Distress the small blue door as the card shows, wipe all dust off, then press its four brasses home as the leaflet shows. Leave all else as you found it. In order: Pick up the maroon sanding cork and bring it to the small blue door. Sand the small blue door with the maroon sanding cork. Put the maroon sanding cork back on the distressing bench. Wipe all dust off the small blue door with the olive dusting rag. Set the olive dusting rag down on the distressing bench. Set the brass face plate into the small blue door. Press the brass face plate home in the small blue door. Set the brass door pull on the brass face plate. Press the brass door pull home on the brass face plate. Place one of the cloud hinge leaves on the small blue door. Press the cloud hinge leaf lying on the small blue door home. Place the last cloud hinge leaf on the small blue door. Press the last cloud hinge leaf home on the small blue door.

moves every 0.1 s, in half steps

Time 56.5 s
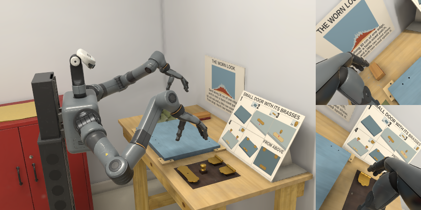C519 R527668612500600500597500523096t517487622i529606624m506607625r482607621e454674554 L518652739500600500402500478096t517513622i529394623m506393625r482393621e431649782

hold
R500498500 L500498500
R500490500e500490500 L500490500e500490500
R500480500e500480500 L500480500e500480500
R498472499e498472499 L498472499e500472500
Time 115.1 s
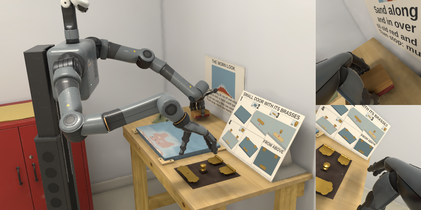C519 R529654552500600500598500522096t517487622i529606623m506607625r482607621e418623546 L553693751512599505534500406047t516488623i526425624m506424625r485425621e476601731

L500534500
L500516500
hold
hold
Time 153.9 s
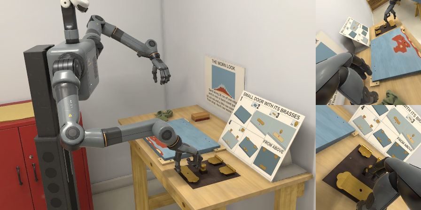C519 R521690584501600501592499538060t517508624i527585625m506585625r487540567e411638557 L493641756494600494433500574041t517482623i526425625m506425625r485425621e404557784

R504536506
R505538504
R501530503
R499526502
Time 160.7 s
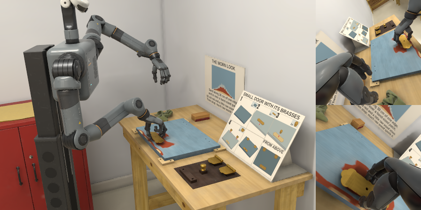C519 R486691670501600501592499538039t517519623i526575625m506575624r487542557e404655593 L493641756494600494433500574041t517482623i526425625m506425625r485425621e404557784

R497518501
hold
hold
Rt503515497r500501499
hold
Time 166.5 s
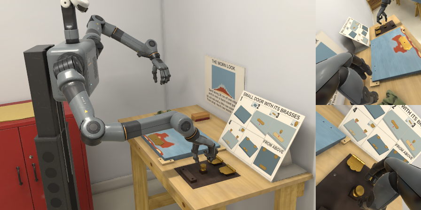C519 R540685591500600500592500538043t517517624i526576624m506576624r487540567e430635562 L493641756493600494433500574041t517482623i526425625m506425625r485425621e404557784

R497502501
hold
hold
hold
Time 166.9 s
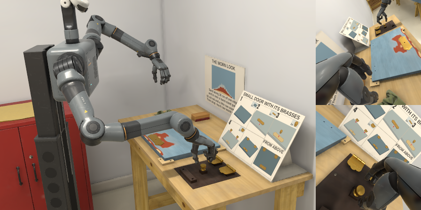C519 R539685591500600500592500538043t517517624i526576624m506576624r487540567e430636562 L493641756494600494433500574041t517482623i526425625m506425625r485425621e404557784

R499516504
R496532509
R496536509
R499526502
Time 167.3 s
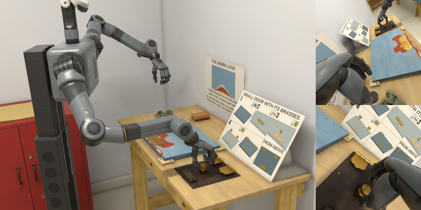C519 R539690593500600500592500538043t517517624i526576624m506576624r487540567e430637564 L493641756494600494433500574041t517482623i526425625m506425625r485425621e404557784

R500514500
hold
hold
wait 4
R501498498
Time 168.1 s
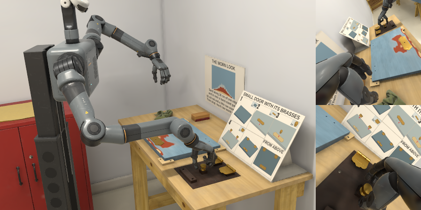C519 R539692593500600500592500538043t517517624i526576624m506576624r487540567e430637565 L493641756494600494433500574041t517482623i526425625m506425625r485425621e404557784

hold
hold
hold
Rt500507500i500495500m500495500
Rt500512500i499489500m500489500
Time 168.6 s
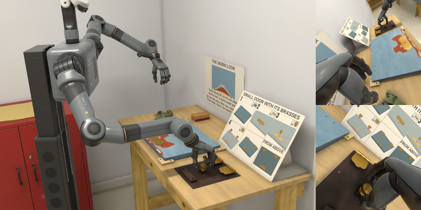C519 R539692592500600500592500538037t517520624i526573624m506573625r487540567e430637564 L493641756494600494433500574041t517482623i526425625m506425625r485425621e404557784

Rt500513500i499489500m500488500
Rt500512500i499488500m500488500
Rt500501499i500501500m500500499
Rt501508497i500498499m500498498r500500498
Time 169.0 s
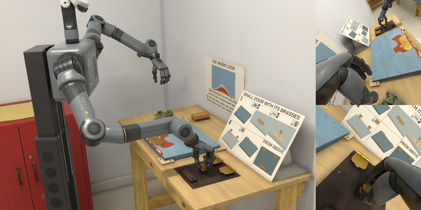C519 R539692593500600500592500538021t517528624i525566625m506565625r487540567e430637564 L493641756494600494433500574041t517482623i526425625m506425625r485425621e404557784

Rt502516494i500494497m500495496r500500497
Rt502518494i499491497m500492497r500500497
Ri499490497m500491497r500500497
Rr500500497
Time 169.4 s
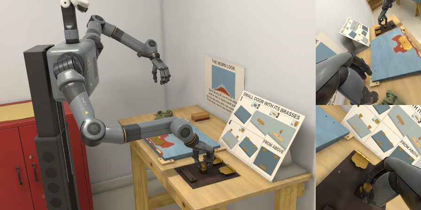C519 R539692592500600500592500538017t517531623i525565624m506564624r487540563e430637564 L493641756494600494433500574041t517482623i526425625m506425625r485425621e404557784

Rr500500497
Rr500500497
hold
R500492500r500501497
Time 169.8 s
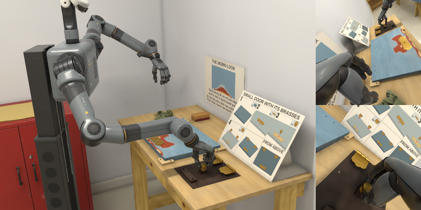C519 R539692592500600500592500538017t517531623i525565624m506564624r487541559e430637564 L493641756494600494433500574041t517482623i526425625m506425625r485425621e404557784

R500480500
R499460502
R497438503t501516495r500501499
R485436522
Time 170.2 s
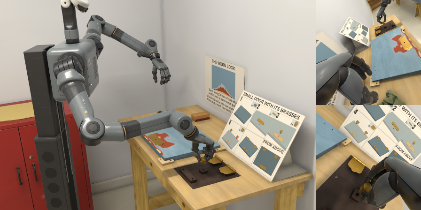C519 R539682593501600500592499538017t517531623i525565624m506564624r487542557e430636562 L493641756493600494433500574041t517482623i526425625m506425625r485425621e404557784

R467458554
R453482579
R447494589
R444500592
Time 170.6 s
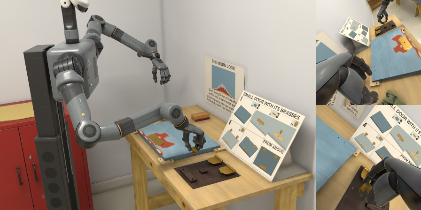C519 R528678610500600500593500538017t517531623i525565624m506564624r487542557e425639564 L493641756493600494433500574041t517482623i526425625m506425625r485425621e404557784

R444500592
R447500591
R447500591
R447502591
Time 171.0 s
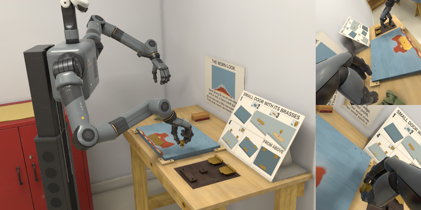C519 R516678629500600500593500538017t517531623i525565624m506564624r487542557e420645570 L493641756493600495433500574041t517482623i526425625m506425625r485425621e404557784

R445502590
R445500588501498498500
R445500588
R445500588
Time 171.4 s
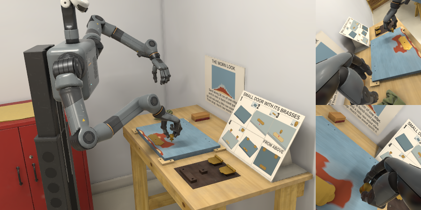C519 R505678648501600500592498538017t516531623i525565624m506564624r487542557e417649578 L493641756493600495433500574041t517482623i526425625m506425625r485425621e404557784

R447500591
R447502591
R445502590
R456500571
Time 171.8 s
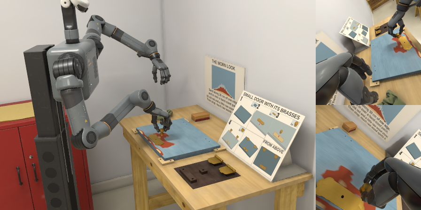C519 R494679665501600500592499538017t516531623i525565624m506564624r487542557e415653588 L493642756493600495433500574041t517482623i526425625m506425625r485425621e404557784

R478500535
R495500507
hold
hold
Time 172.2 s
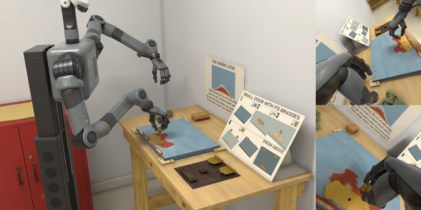C519 R492679669501600501592499538017t516531623i525565624m506564624r487542557e414654591 L493641756493600495433500574041t517482623i526425625m506425625r485425621e404557784

hold
R480514503502500494500
R463528503502500488500
R465532502502500490500
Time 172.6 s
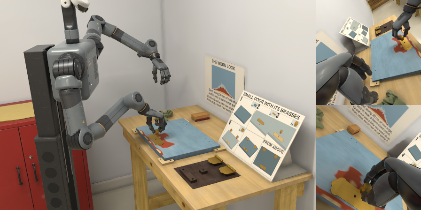C519 R487682670506600502592494538017t516531623i525565624m506564624r487542557e410654589 L493642757493600494433500574041t517482623i526425625m506425625r485425621e404557784

R480528501
R493524502t503516495r500501499
R500518500e500498494
R502508501
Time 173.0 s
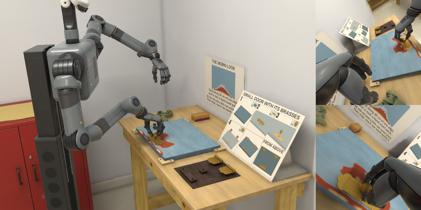C519 R486687670507600502592493538017t517531623i525565624m506564624r486543556e407654588 L493641756493600494433500574041t517482623i526425625m506425625r485425621e404557784

hold
hold
R501510498
R500516500
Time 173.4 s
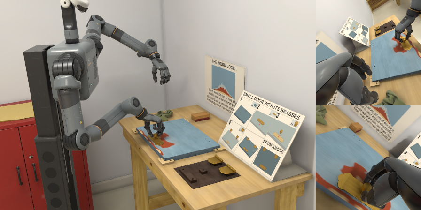C519 R485688670507600502592493538017t517531623i525565624m506564624r486543556e407654588 L493641756494600494433500574041t517482623i526425625m506425625r485425621e404557784

R500512500
R500504500
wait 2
Rt501512497i499493498m500494498
Rt500504499i500498499m500498499
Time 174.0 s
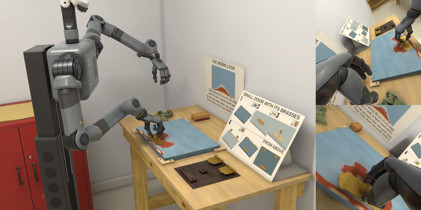C519 R486688670507600502592493538017t517530623i525565624m506564624r486543556e407654588 L493641756494600494433500574041t517482623i526425625m506425625r485425621e404557784

Rt500499500i500501500m500501500
Rt500499500i500501500m500501500
Rt500498500i500502500m500502500
Rt500498500i500502500m500502500
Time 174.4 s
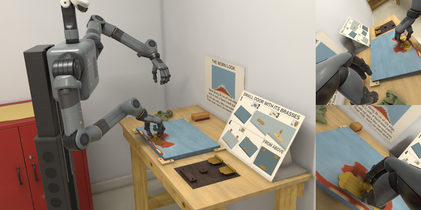C519 R486689670507600502592493538022t517528623i525567624m506566624r486543556e407654588 L493642756493600494433500574041t517482623i526425625m506425625r485425621e404557784

Rt500496500i500504500m500504500
hold
Rt500497500i500502500m500503500r500498504
Rt500498500r500497506
